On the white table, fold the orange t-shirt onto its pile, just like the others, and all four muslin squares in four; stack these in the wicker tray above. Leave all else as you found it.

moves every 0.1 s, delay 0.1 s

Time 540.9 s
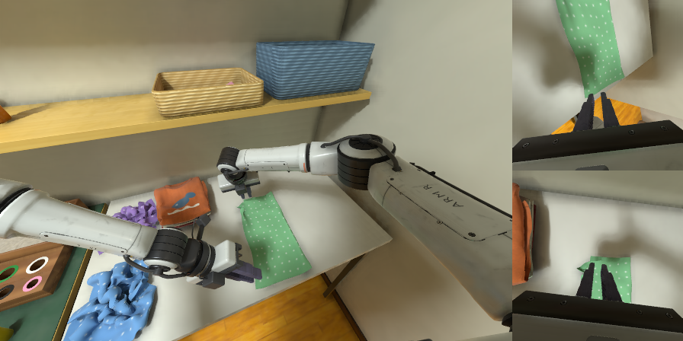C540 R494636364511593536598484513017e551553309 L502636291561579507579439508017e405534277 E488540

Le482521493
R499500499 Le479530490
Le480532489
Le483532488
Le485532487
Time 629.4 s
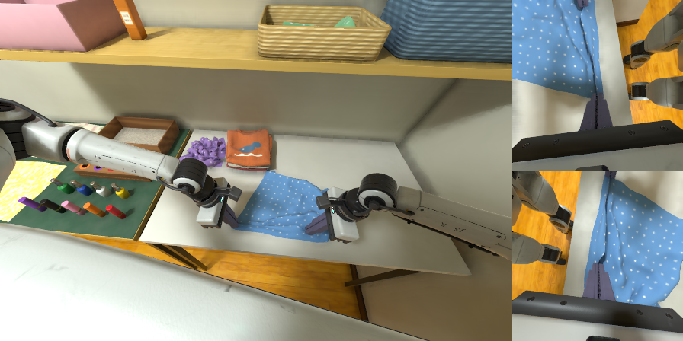C552 R544644293472596504512500599002e621565245 L485644299527596496488499401003e398548302 E514552

hold
L500500500
R500501500500500500514
R500501500500500500510
R500500500
hold
R500500500500500500508
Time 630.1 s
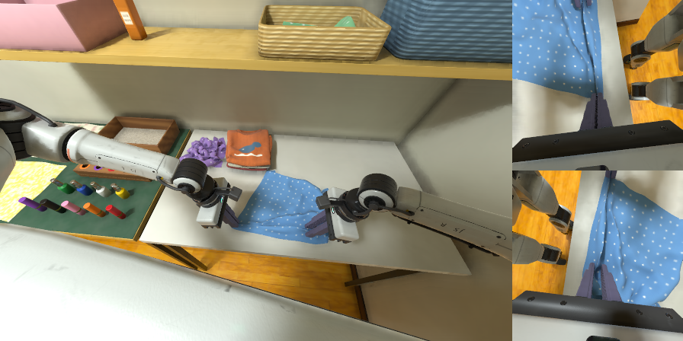C552 R544644293472596504512500599014e621565245 L485644299527596496488499401003e398548302 E514552

hold
R500500500
hold
hold
hold
R500497500
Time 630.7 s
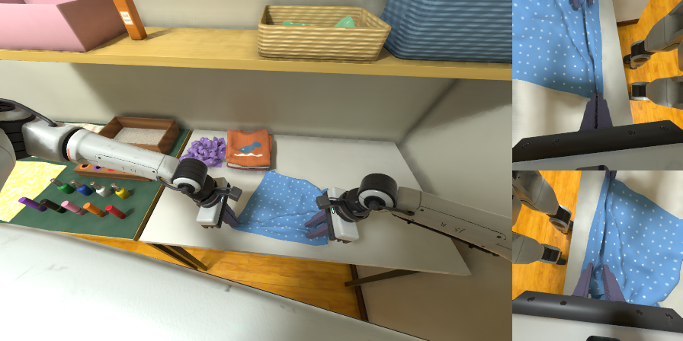C552 R544644293472596504512500599024e621565245 L485644299527596496488499401003e398548302 E514552

R501491500
R502486500500500500509
R504482500
R511481500500500500507
R520481500
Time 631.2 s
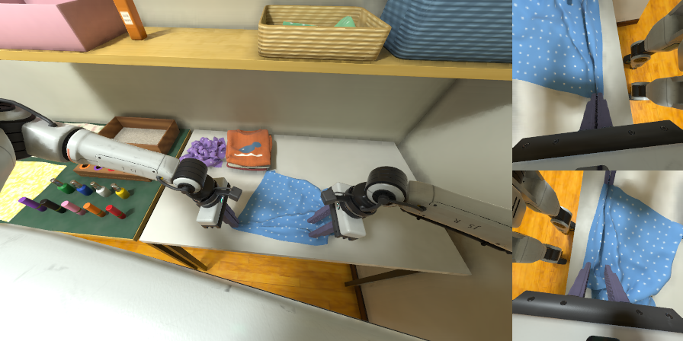C552 R545638293472596504512499599033e622563244 L485644299527596496488499401003e398548302 E514552

R529484500500500500508
R535488500
R535493501
R531501501
R523507500
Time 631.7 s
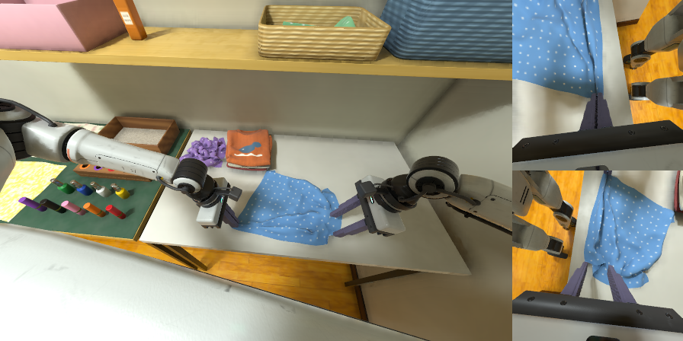C552 R563631293472596504512499599048e629556234 L485644299527596496488499401003e398548302 E514552

R515508500e503496494
R509506500
hold
hold
hold
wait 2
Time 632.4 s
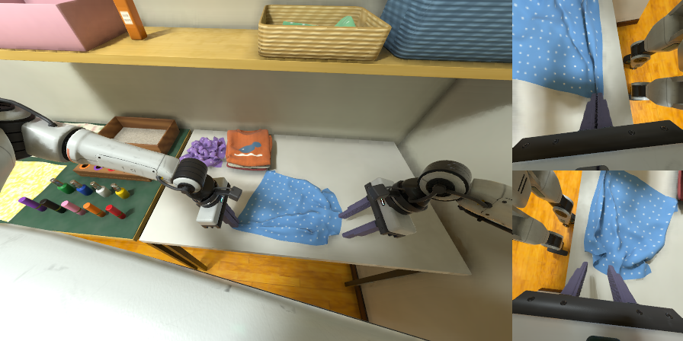C552 R569634292472596504512499599048e631555230 L485644299527596496488499401003e398548302 E514552

R499500500
hold
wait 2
R498500499499504499500
R496500498499509498500
R494499498499513498500
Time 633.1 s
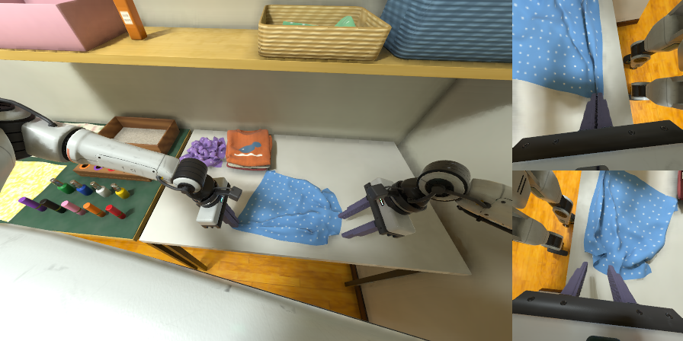C552 R568634292473596504513500599048e631555230 L485644299527596496488499401003e398548302 E514552

R493499497499516498500
R492499497498517497500
R492499497498517497500
R493499497499517497500
R493500497499518498500
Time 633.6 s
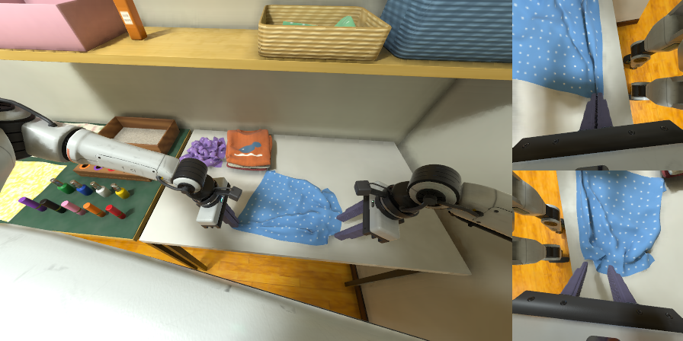C552 R564633291480598508542501591048e630556232 L485644299527596496488499401003e398548302 E514552

R492500497498518498500
R493500498498517497500
R493500498498517497500
R493500497498518497500
R492500497498517498500
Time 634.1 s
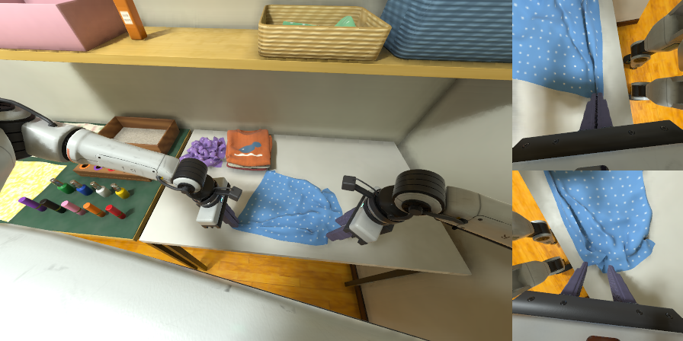C552 R561633290487599511568501574048e628558237 L485644299527596496488499401003e398548302 E514552

R491501497498517498500
R491502497497518499500
R490502498497518499500
R490503498497517499500e491505513
R490504497497517499500e491504513
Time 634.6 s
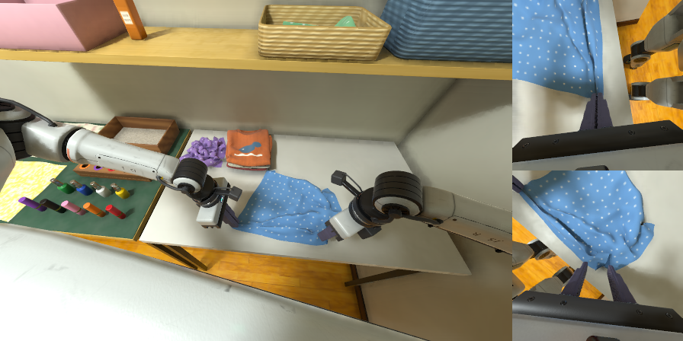C552 R555634288495599509590501543048e623562243 L485644299527596496488499401003e398548302 E514552

R490505497497517499500
R491506497497517499500
R492507497497517499500
R493507497497517499500
R495507498497517500500
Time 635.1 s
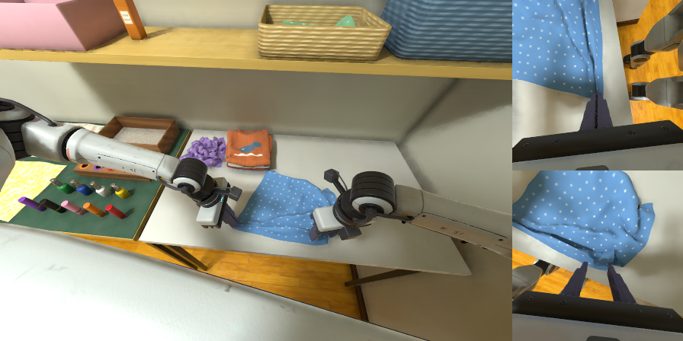C552 R551636287498600505599501515048e618566249 L485644299527596496488499401003e398548302 E514552

R497508499497516500500
R498511500498510500500
R500514500500504499500
R500514500
R500512500500500500500
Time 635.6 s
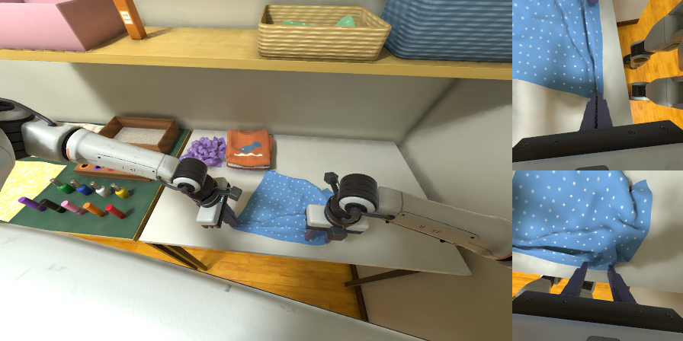C552 R549642286500600500599500488048e615570251 L485644299527596496488499401003e398548302 E514552

R500510500
R500508500
R500506500
hold
R500504500
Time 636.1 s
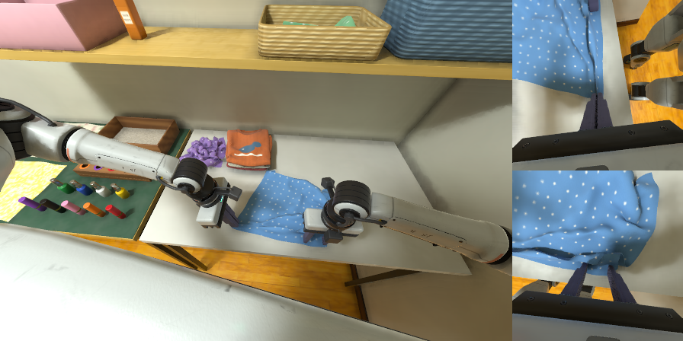C552 R549647286500600500599500488048e614572250 L485644299527596496488499401003e398548302 E514552

hold
hold
R500504497500500501497 L500500499
R500504495 L500500498
R499504491 L499500496
R499504488 L499500495
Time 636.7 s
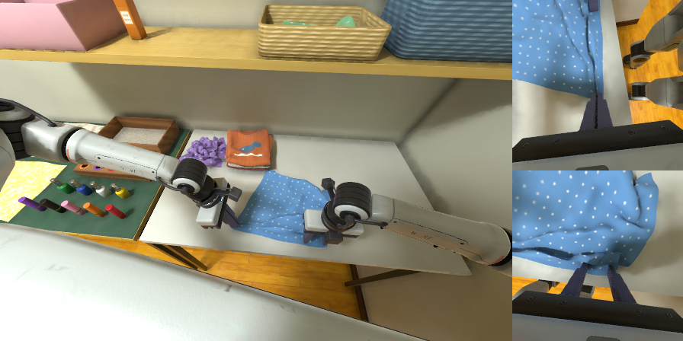C552 R549647286500600501599500488048e614572250 L485644299527596496488499401003e398548302 E514552

R499504488 L499500494
R499503488 L500500494
R499503488 L500500495
R500503488 L500500495500500500500
R500503488 L499500494
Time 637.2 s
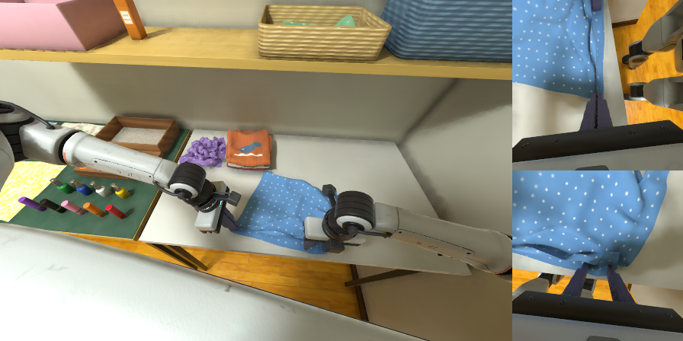C552 R548647281500600501599500488045e615573248 L485644296527596496488499401003e398549301 E514552

R499503488 L499500494
R499503488 L499500494
R500503488 L499500495
R500503488 L499500495
R500503488 L500500495
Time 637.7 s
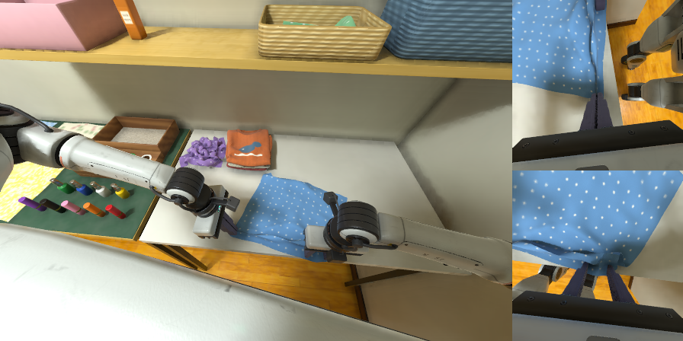C552 R547647276500600501599500489045e616574246 L484644293527596496488500401003e397549301 E514552

R499503490 L500500496
R500503493 L500500497
hold
R500503497
hold
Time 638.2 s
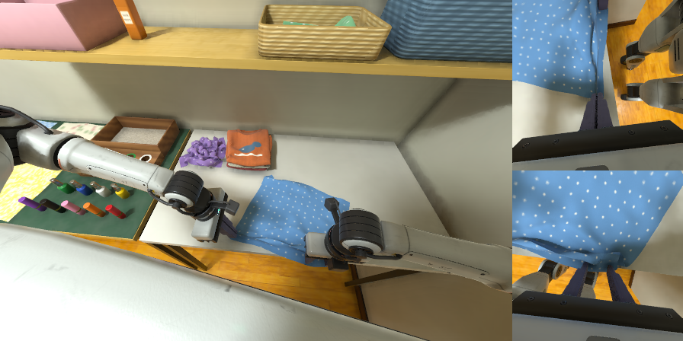C552 R547647272500600501599500488045e617574244 L484644291527596496488500401003e397550301 E514552

hold
hold
R501499498
R501494498
R501490499 L500500500
R501489499500500502500
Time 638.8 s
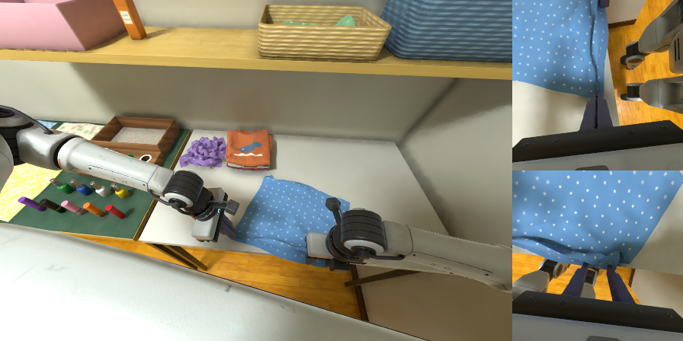C552 R547646271500600501599500488045e617574244 L484644291527596496488499401003e397550301 E514552

R503491499501501508500
R506494498502502514493e525483467
R510495497502503516500
R514495496502503516500
R517496495502503517500
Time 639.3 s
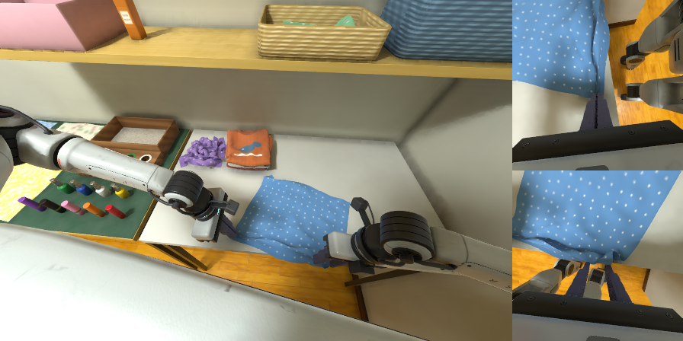C552 R550641270480598504597521485038e627567231 L484644291527596496488499401003e397550301 E514552

R518496495502502517500
R518496496503503516500
R516497497503503516500
R513497497503503517500
R510498498503503517500
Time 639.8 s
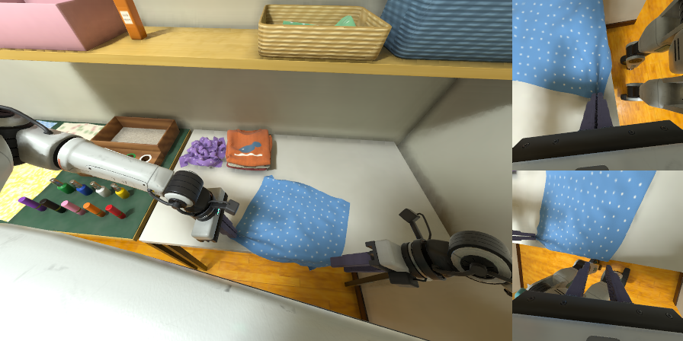C552 R560639267451586511584551482038e635554206 L484644291527596496488499401003e397550301 E514552

R507500498504503516500
R505502498504503516500
R505505497504503516500
R504507498504503516500
R504509498505503515500
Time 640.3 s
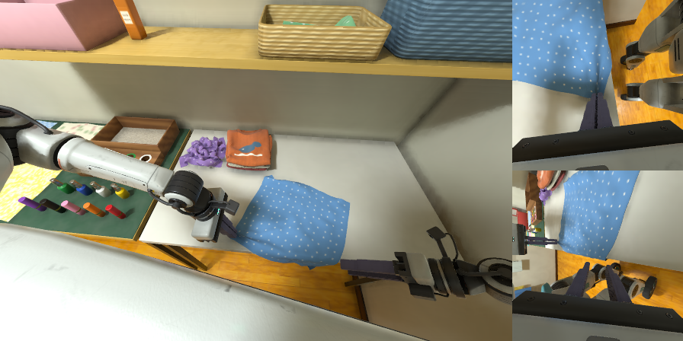C552 R563640266430568519566573482038e635549197 L484644291527596496488500401003e397550301 E514552

R502509498505503515500
R501507499504503512500
R500505500503502508500
R500503500501501504500
hold
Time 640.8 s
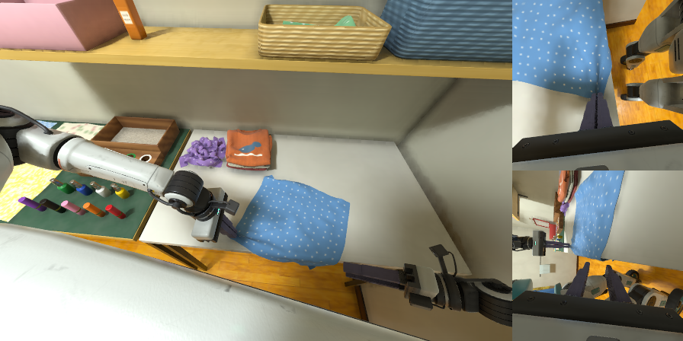C552 R565644265417547528545588485038e634556198 L484644291527596496488500401003e397550301 E514552

hold
hold
hold
hold
R500499500501499500500 L500500499500500500514
R500498500501498499500 L500500498500500500517
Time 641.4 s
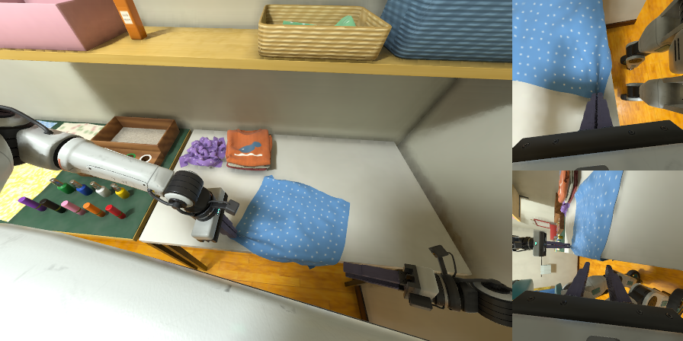C552 R565644265416547528545588485038e633556198 L484644291527596496488499401003e397550301 E514552

R500496499501497498500 L500500497
R501494499502496497500 L499500497500500500526
R502492499503495496500 L499499497
R502490500504494494500 L500498497500500500506
R503488502505491492500 L499494498
